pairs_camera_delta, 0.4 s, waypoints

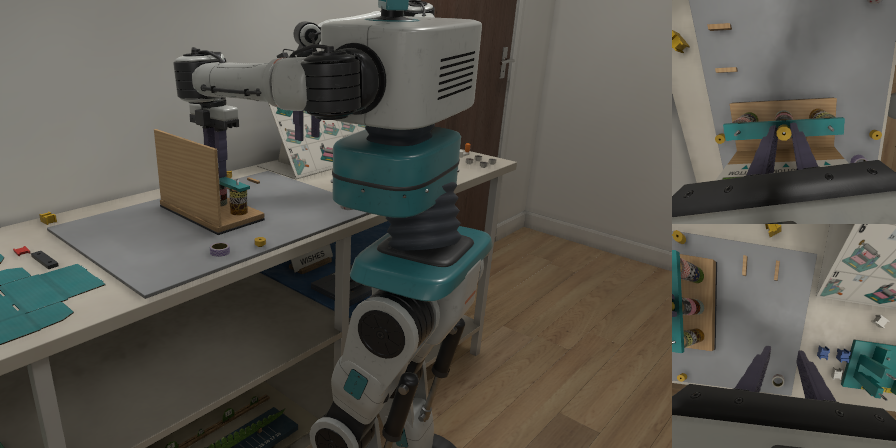R -77 -243 1603, -2 93 37, 70 -25 67, 48. L -299 -133 1486, -2 93 37, 78 25 -58, 25. Base. Camera 1359, 2 -93 -38

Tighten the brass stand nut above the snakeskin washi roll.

R: position x=+0 y=+0 z=+0 rotation rx=-0.1 ry=+0.0 rz=-0.1 | L: position x=+1 y=+0 z=-1 rotation rx=-0.1 ry=+21.3 rz=+8.5 grip=-24 | base forward=+0 left=+0 turn_left=+0.0
